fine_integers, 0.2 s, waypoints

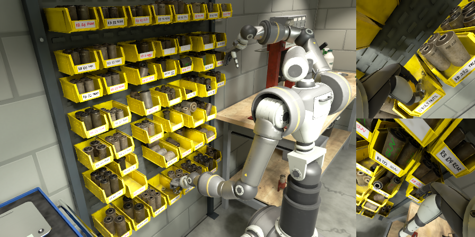R 546 -26 1334, 0 0 -100, 100 0 0, 81, tips 13 -10 103, 18 89 104, 3 90 105, -11 90 102, -24 88 86. L 536 387 687, 25 15 -96, -94 -19 -28, 9, tips 13 -24 104, 13 -55 105, 6 -38 52, -8 -36 47, -18 -35 43. Camera -467 989 1619, 78 -50 -39, -56 -83 -5
54579,-2618,133358,22210,22213,9,8060,1252,-1035,10329,1776,8898,10427,330,8962,10528,-1055,8990,10218,-2368,8784,8576,53582,38671,68679,-22302,17907,-1519,940,1325,-2423,10403,1309,-5451,10507,558,-3794,5223,-810,-3583,4705,-1830,-3487,4294

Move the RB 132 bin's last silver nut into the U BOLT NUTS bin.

54573,-2598,133366,22209,22216,9,8060,1252,-1034,10329,1776,8898,10428,330,8961,10528,-1056,8989,10218,-2368,8783,8577,55796,38915,67058,-22545,17921,-1045,0,1462,-3634,10061,1430,-4237,10096,558,-3747,5257,-817,-3602,4700,-1803,-3489,4287
